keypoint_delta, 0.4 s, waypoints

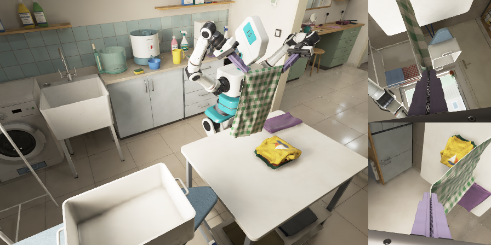R 289 396 1006, 72 68 -13, -40 56 72, 2. L 547 451 1152, -71 48 -51, 49 -18 -85, 2. Base. Camera 952, -1 57 82, 100 3 0

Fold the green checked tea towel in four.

R489520495505500529508492524 L484460510528526493534529485 B500500500
